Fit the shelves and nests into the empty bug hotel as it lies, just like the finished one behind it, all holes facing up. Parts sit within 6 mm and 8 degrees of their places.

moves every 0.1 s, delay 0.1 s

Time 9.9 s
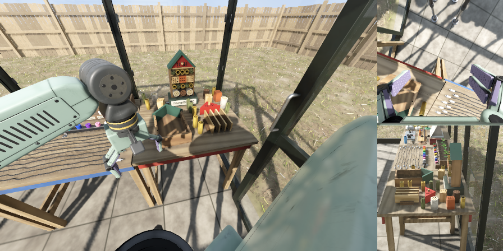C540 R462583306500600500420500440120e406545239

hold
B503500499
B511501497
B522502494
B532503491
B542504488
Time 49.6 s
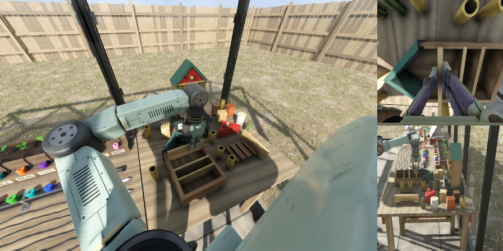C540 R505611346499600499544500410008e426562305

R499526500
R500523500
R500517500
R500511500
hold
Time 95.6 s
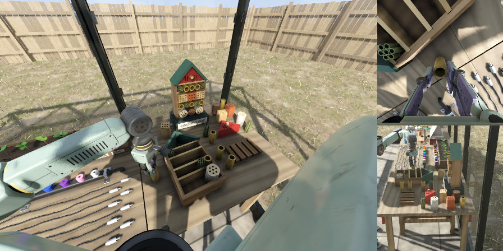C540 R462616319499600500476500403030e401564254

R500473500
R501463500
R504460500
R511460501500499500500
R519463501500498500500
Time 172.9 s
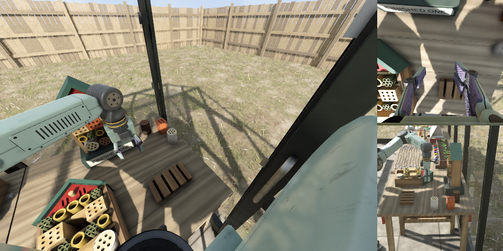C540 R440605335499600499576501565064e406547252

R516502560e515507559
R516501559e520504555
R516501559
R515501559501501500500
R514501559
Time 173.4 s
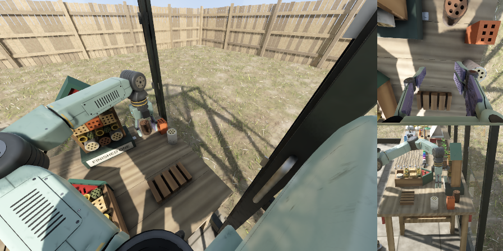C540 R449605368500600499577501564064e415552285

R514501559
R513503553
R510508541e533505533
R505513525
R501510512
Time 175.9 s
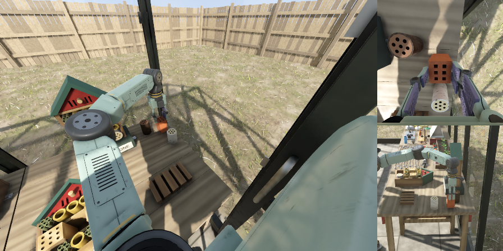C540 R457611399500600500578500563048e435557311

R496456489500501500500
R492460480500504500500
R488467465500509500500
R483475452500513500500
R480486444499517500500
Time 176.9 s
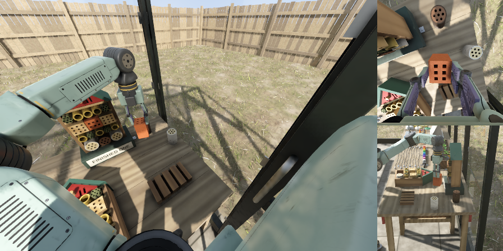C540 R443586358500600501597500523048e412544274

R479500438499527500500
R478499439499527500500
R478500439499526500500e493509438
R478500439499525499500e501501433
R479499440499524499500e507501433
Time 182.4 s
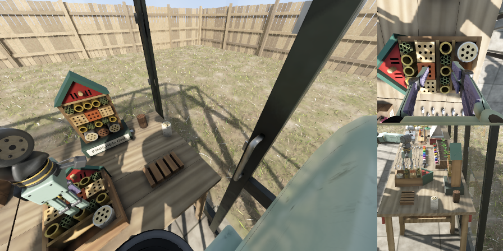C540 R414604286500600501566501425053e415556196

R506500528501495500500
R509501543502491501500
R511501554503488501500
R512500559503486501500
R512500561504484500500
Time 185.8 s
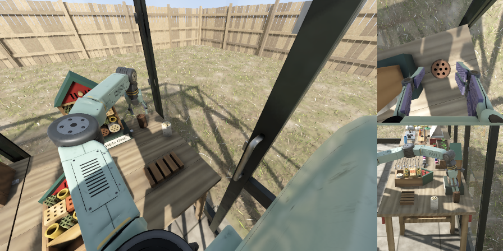C540 R422609411491597524594500535070e429558306

R500520500
R500516501501500500479
R500509500
R501505500
hold
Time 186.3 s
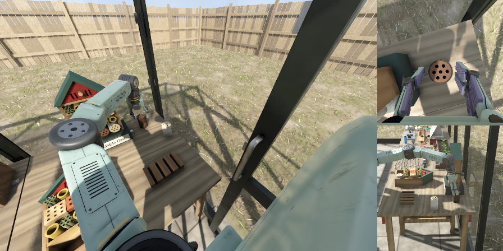C540 R422617411491596525594500535065e428561306

R500500500
hold
hold
R500500500500500500493
R500500500500500500504
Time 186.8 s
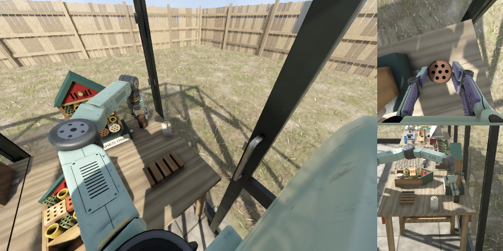C540 R423617411491596525594500535053e427562306

hold
hold
R500487500
R500473500
R501461500
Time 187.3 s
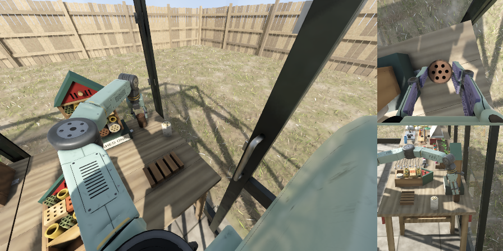C540 R422614411491596525594500535053e428561305

R501458499
R501458498
R503459494499501500500
R510466482499505500500
R517474468498510500500
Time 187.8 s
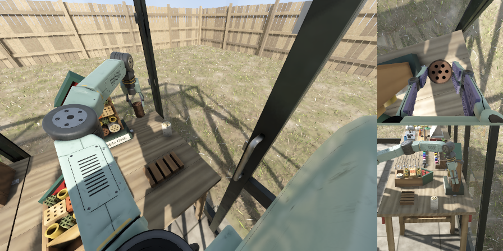C540 R423594410491597524594500534053e432551306

R519486454497514500500e471489463
R519496445496518500500e466500458
R512501442496520500500e467505455
R504501438496522500500e469505451
R497500437496523499500
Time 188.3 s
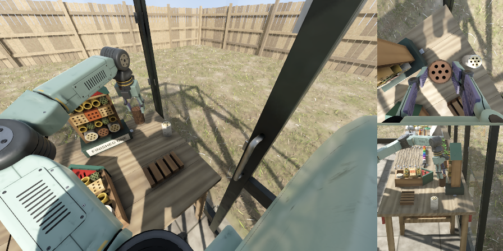C540 R432587382496598522600503502053e417546285

R494500439496524499500
R493501438496525499500
R493501438496526499500
R493500438497527498500e487511448
R493500437498527498500e490513447
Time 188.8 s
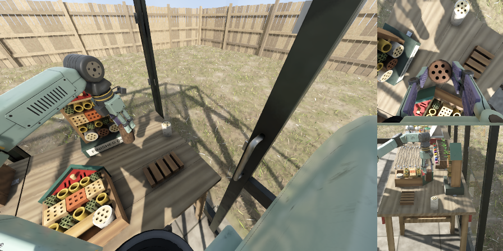C540 R430587349506599516591501458053e405551258

R492501437498527498500e493516449
R492501439499526498500e497516450
R493501438499527497500e504505443
R493500438500526497500e512494440
R493499438500524497500e517493439
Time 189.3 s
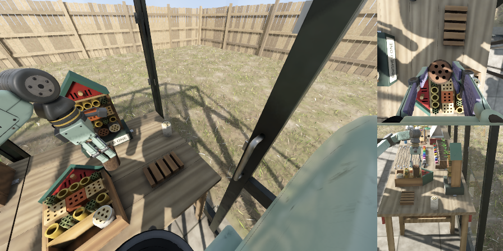C540 R426587316516598510560499420053e403557228

R493500438501523497500e522494440
R493500440501521496500e526495443
R493500439501520496500e531494445
R493500441501518497500e534494449
R494502448501515498500e532497458
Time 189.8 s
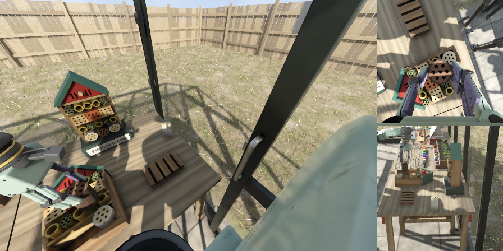C540 R422587285523597505526499404053e416554196

R496509464501510498500e525498471
R498514481e517496483
R499511493e509495493
R500504498500501500500
hold
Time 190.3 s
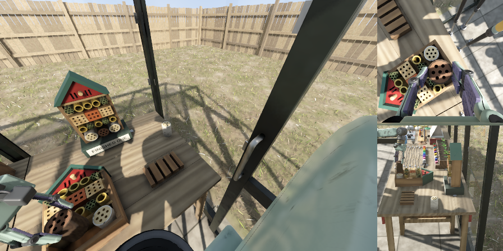C540 R421591269526596503512500401053e428552182

hold
R499507500
R500514500
R500519500
R500520500
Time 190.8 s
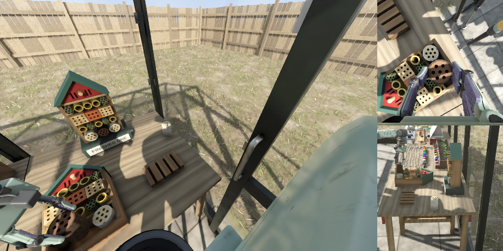C540 R421595269526596503511500401053e428554182

R500523500
R501525500e500508497
R501526501
R501525501
R501521501
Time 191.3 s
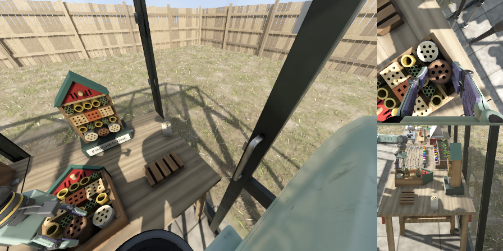C540 R421609269527596503511500401053e427560180

R500515500
R500508500
R500502500
hold
hold
R500500500500500500510
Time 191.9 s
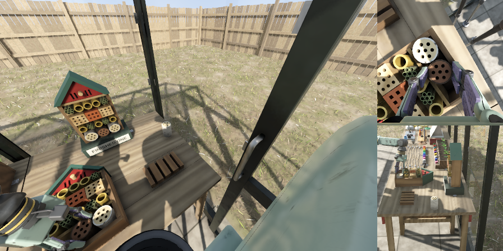C540 R421615269526596503511500401053e426564180

R500500500500500500508
hold
hold
R500493500
R500482501
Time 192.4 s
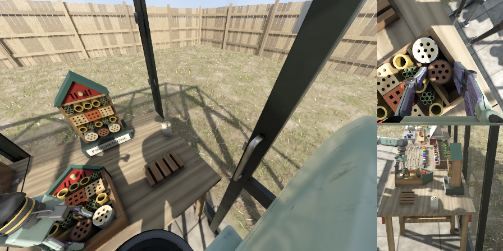C540 R421615269527596503511500401061e426564180

R504476511500501501500
R510479527500503502500
R515487541501504502508
R519495550501505502500e474481544
R521499556501506503500
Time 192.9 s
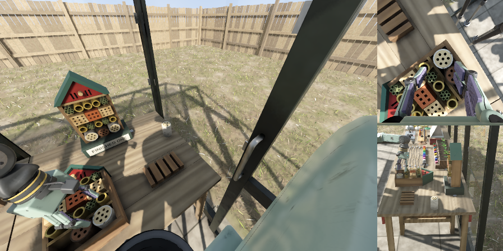C540 R426605283524597503506501400065e420557189

R521500556502507504500
R520500556502508504500
R520501556502508503500
R521501557502508504500e482505565
R521500556502509504500e487508566
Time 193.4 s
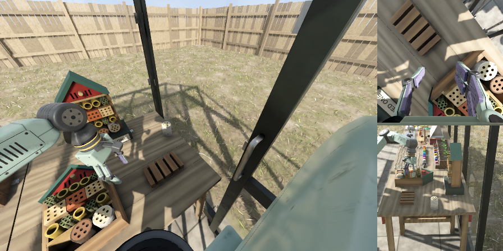C540 R437605313518598501492502400069e407548221

R520501555502509504500
R520501556502509505500
R520500556502509505500
R521500557502509504500
R519501555501508504500
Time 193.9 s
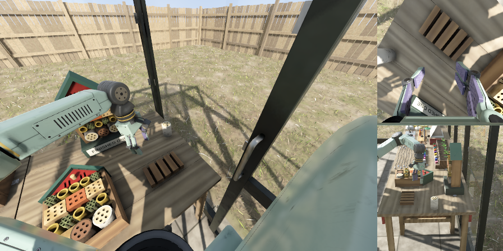C540 R449605344510600500474503403069e406548258

R519501556501508504500
R520501557501508504500
R520501557501507504500
R520500556501507504500
R519501555501506503500
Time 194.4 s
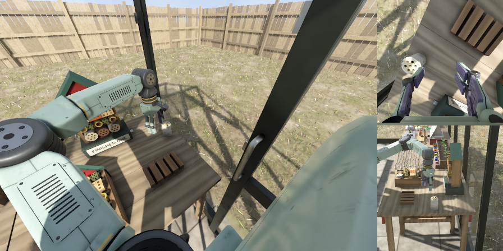C540 R460605374503600499461501408069e419549290

R515505545501505503500
R510512531
R504513516501501501500
hold
hold
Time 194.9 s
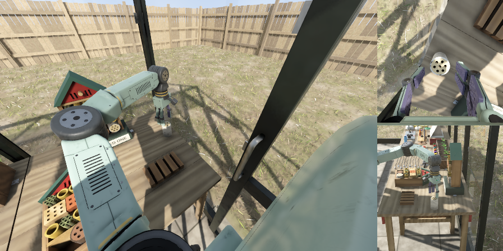C540 R466609392500600499455499411069e433553308

hold
hold
R500509500
R500517500
R499519500
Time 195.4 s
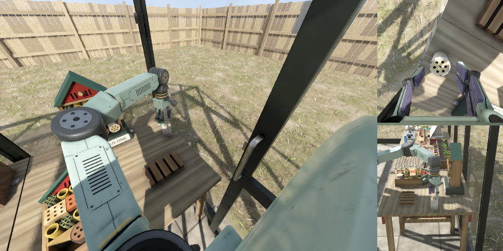C540 R466611392500600500455500411069e433554308

R499516500500500500479
R499511500
R500505500
R500501500
hold
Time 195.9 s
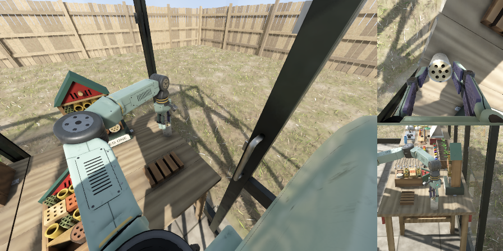C540 R466617392500600500455500411053e432557308

hold
hold
R500500500500500500493
R500500500500500500504
hold
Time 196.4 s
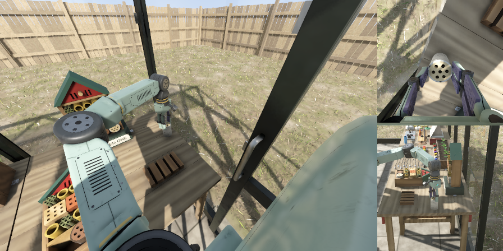C540 R466617392500600500455500411053e432557308

hold
R500487500
R500472500
R499461498
R498457495
R496458489
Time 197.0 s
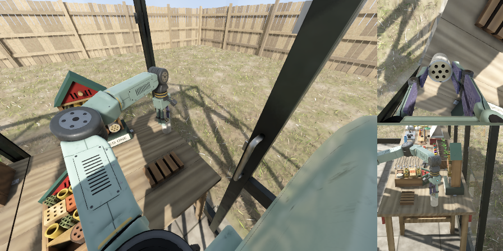C540 R465607392500600500455500411053e433553308

R492460482500499500500
R487467468500497500500
R482475456500496500500e475479460
R478486448499495500500e468493456
R476495443499493499500e465504453
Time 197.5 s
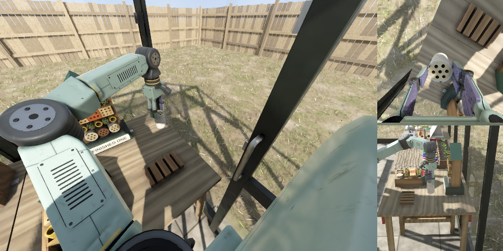C540 R460588378499600501458501409053e426542295

R475500443499492499500e468504448
R475500441499492500500
R476500441499492500500
R475501441499492499500
R475501442498491499500
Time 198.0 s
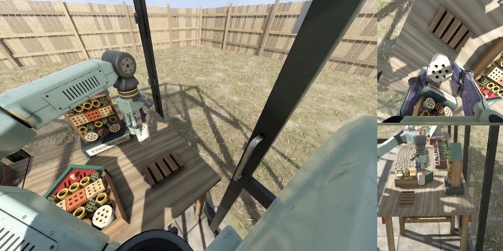C540 R447586346499600501472501404053e410542265

R475500441498491500500
R475500441499491500500
R476500441499491499500
R475500441499491499500e509503433
R475501441499491500500e515503433
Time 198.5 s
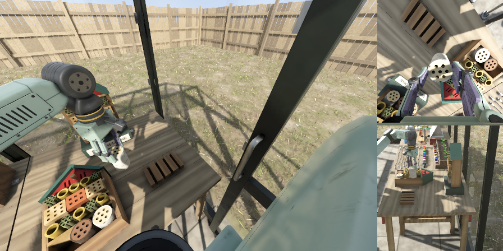C540 R434586315500600501488501401053e406546231

R476500442499492500500e517510437
R476500443499492500500e520514440
R475501441499492500500e531506438
R475500441499493500500e540498440
R477500444500494500500e540502448
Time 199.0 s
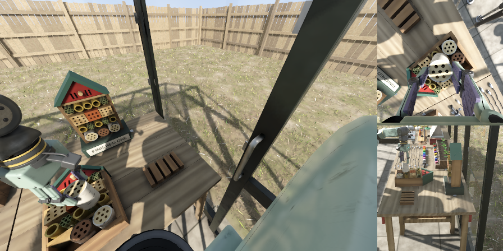C540 R421587283500600500503500400053e418550196

R478502449500495500500e540500457
R484509464499497500500e529500472
R492514481499498500500e514505486
R497512493e504506494
Re501502498
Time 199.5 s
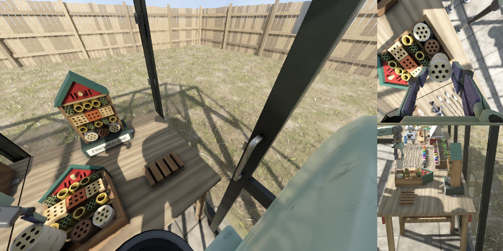C540 R411590261500600500511500401053e435551176

hold
hold
R500507500
R500514500
R500518500
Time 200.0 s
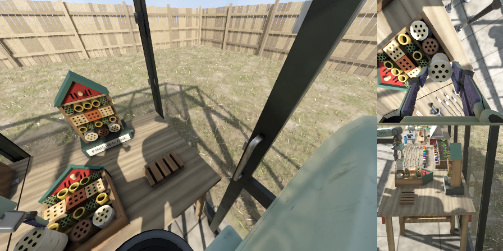C540 R411593260500600500511500401053e435552176

R500520500
R500524500
R500525500
R500526500
R500524500
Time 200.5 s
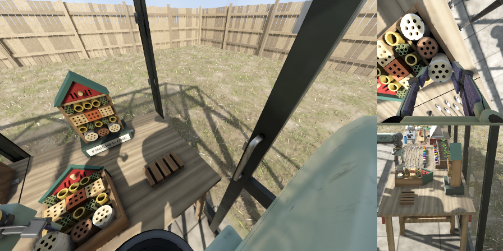C540 R411606260500600500511500401053e434559174

R500521500
R500515500
R500508500e501500499
hold
hold
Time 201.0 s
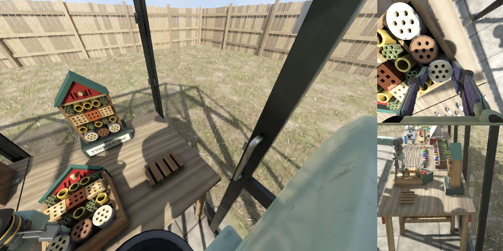C540 R411615260500600500511500401053e434563173

hold
R500500500500500500510
R500500500500500500504
hold
hold
